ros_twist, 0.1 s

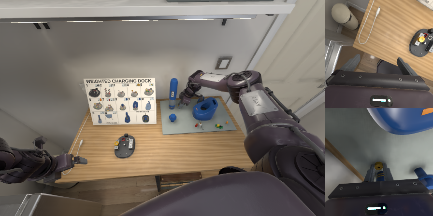R 626 -387 26, 18 29 -94, -85 52 0, 23. L 412 268 135, 24 0 -97, 0 -100 0, 110. Base. Camera 129 -32 670, 61 -27 -75, -40 -92 0

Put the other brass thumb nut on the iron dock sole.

right_twist: {linear: {x: -0.004, y: -0.007, z: 0.055}, angular: {x: 0.00, y: 0.00, z: 0.00}}
right_gripper: {position: 0.000}
left_twist: {linear: {x: 0.000, y: 0.000, z: 0.000}, angular: {x: 0.00, y: 0.00, z: 0.00}}
left_gripper: {position: 0.110}
cmd_vel: {linear: {x: 0.000, y: 0.000}, angular: {z: 0.00}}
